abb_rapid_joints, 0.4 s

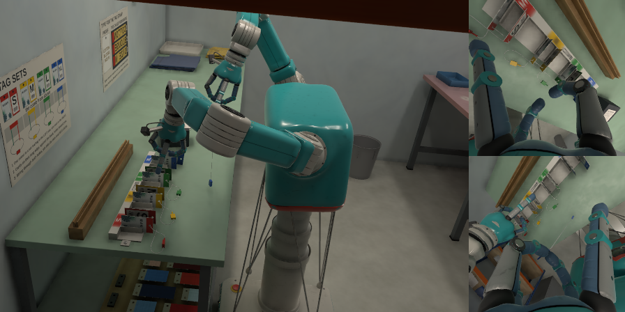R joints 152 33 -87 99 -53 71 94, 303 83 327, 33 18 -93, -94 0 -33, 0, tips 0 -6 111, 85 0 118, 0 6 111, -84 0 118. L joints 115 71 -89 119 -73 69 68, 435 178 187, 21 -17 -96, 98 -2 22, 13, tips 0 13 111, 95 0 109, 0 -14 111, -96 0 109. Torso joints 315. Base. Camera 227 1302 788, 0 -89 -46, -100 -5 8
T_ROB_R: MoveAbsJ [151.7,32.7,-86.7,98.7,-53.1,70.8,93.8], vmax, fine, tool0;
T_ROB_R: g_MoveTo 0.0;
T_ROB_R: Set_thumb [0.0,-6.2,110.9];
T_ROB_R: Set_index [84.8,0.0,117.7];
T_ROB_R: Set_middle [0.0,5.9,110.7];
T_ROB_R: Set_ring [-84.1,0.0,118.1];
T_ROB_L: MoveAbsJ [115.3,71.1,-89.3,119.0,-72.6,69.4,68.2], vmax, fine, tool0;
T_ROB_L: g_MoveTo 13.3;
T_ROB_L: Set_thumb [0.0,13.1,111.1];
T_ROB_L: Set_index [95.3,0.0,109.4];
T_ROB_L: Set_middle [0.0,-13.6,111.4];
T_ROB_L: Set_ring [-96.2,0.0,108.6];
Set_torso [315.1];
Set_base [0.0,0.0,0.0];

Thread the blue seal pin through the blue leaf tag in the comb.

T_ROB_R: MoveAbsJ [148.3,38.9,-91.4,110.3,-57.9,64.1,95.0], vmax, fine, tool0;
T_ROB_R: Set_thumb [0.0,-0.3,105.9];
T_ROB_R: Set_index [85.0,0.0,117.7];
T_ROB_R: Set_middle [0.0,-1.1,105.5];
T_ROB_R: Set_ring [-85.1,0.0,117.8];
T_ROB_L: MoveAbsJ [115.4,71.1,-89.2,118.9,-72.5,69.5,68.1], vmax, fine, tool0;
T_ROB_L: g_MoveTo 13.6;
T_ROB_L: Set_thumb [0.0,13.7,111.3];
T_ROB_L: Set_index [97.1,0.0,108.4];
T_ROB_L: Set_middle [0.0,-13.6,110.6];
T_ROB_L: Set_ring [-96.7,0.0,108.0];
Set_torso [314.2];
Set_base [0.2,0.0,0.0];
